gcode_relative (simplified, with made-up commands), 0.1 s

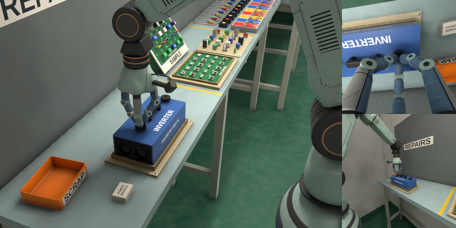R 407 44 115, -1 0 -100, 61 79 -1, 4, tips 0 -10 146, 8 5 147, -9 5 147. Base. Camera 48 700 613, 33 -77 -54, -92 -39 0

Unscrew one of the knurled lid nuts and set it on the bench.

G91 G1 X-0.1 Y-0.2 Z-0.4 A0.0 B0.1 C-12.7 S3.9
